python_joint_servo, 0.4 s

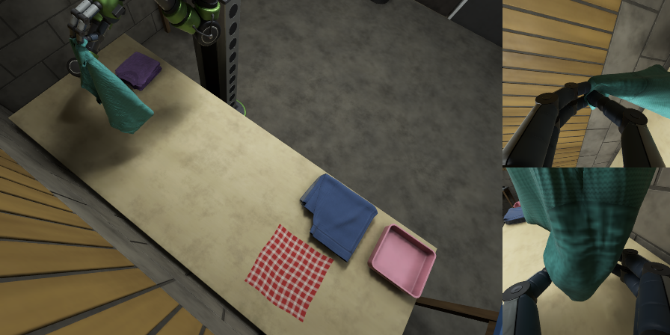R joints -11 20 46 72 -93 -14, 539 84 203, 33 88 -34, 94 -35 0, 58, tips 0 -38 146, 12 37 147, -12 37 147. L joints -22 5 146 -13 -114 18, 538 125 596, 98 5 -20, -20 -10 -98, 0, tips 0 10 144, 12 -2 146, -12 -2 147. Torso joints 837. Base. Camera 725 783 1113, -33 -15 -93, -60 79 8
right.servo_j([-0.184, 0.341, 0.798, 1.251, -1.619, -0.236])
right.gripper.move(0.058)
right.move_thumb(0.000, -0.038, 0.146)
right.move_index(0.012, 0.037, 0.147)
right.move_middle(-0.012, 0.037, 0.147)
left.servo_j([-0.380, 0.091, 2.549, -0.231, -1.987, 0.311])
left.gripper.move(0.000)
left.move_thumb(0.000, 0.010, 0.144)
left.move_index(0.012, -0.002, 0.146)
left.move_middle(-0.012, -0.002, 0.147)
torso.move(0.837)
base.move(0.000, 0.000, 0.000)

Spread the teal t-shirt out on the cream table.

right.servo_j([-0.182, 0.335, 0.815, 1.251, -1.624, -0.227])
right.move_index(0.012, 0.037, 0.146)
left.move_thumb(0.000, -0.013, 0.132)
left.move_index(0.012, 0.016, 0.136)
left.move_middle(-0.012, 0.017, 0.136)
